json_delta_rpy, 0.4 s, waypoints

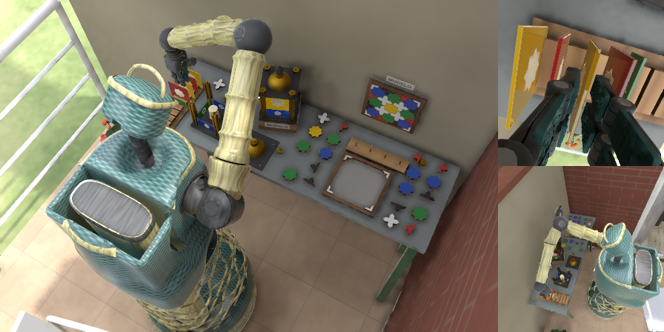R 559 289 107, 0 0 -100, -100 2 0, 14. Base. Camera -401 -694 1678, 40 29 -87, 49 -87 -6

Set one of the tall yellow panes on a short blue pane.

{"arm": {"position": {"x": 0.2, "y": 0.0, "z": 0.3}, "rotation": {"roll": 0.0, "pitch": -0.1, "yaw": 0.2}, "grip": 0.00}}
